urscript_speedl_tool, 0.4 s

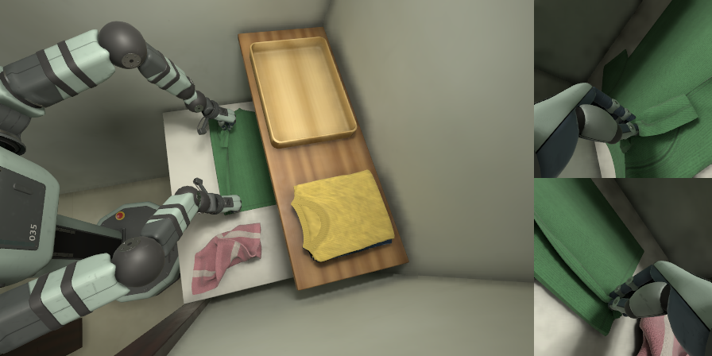R -36 928 203, 0 100 0, 98 0 22, 0, tips 12 34 105, 18 43 106, 3 41 105, -10 38 103. L -64 908 510, -1 100 0, -98 -1 -21, 1, tips 12 -29 106, 17 -43 106, 4 -42 106, -10 -38 102. Base. Camera 965, 9 94 32, 99 -10 0

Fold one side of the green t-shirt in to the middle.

speedl(in_tool([0.000, 0.007, 0.020, 0.00, 0.00, 0.00]), a=5) # right
rq_move(255) # right
set_thumb([0.000, 0.000, 0.000]) # right
set_index([0.000, 0.000, 0.000]) # right
set_middle([0.000, 0.000, 0.000]) # right
set_ring([0.000, 0.000, 0.000]) # right
speedl(in_tool([-0.001, -0.026, 0.054, 0.00, 0.00, 0.00]), a=5) # left
rq_move(255) # left
set_thumb([0.000, 0.000, 0.000]) # left
set_index([0.000, 0.000, 0.000]) # left
set_middle([0.000, 0.000, 0.000]) # left
set_ring([0.000, 0.000, 0.000]) # left
set_base([0.000, 0.000, 0.000])
